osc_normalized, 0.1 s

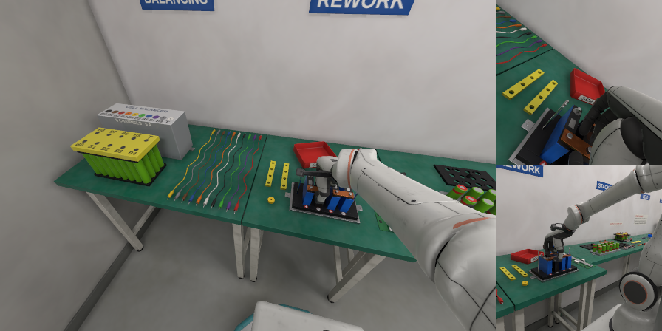R 523 33 92, 7 0 -100, 100 -1 7, 17, tips 24 39 155, 24 94 156, 9 62 105, -14 57 94, -30 55 85. Base. Camera 22 175 626, 72 16 -67, 22 -98 0

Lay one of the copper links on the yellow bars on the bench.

[0.002, -0.002, -0.003, 0.000, 0.000, 0.000, 0.75, 0.000, 0.000, 0.000, 0.000, 0.000, 0.000, 0.000, 0.000, 0.000, 0.000, 0.000, 0.000, 0.000, 0.000, 0.000, 0.000, 0.000, 0.000]
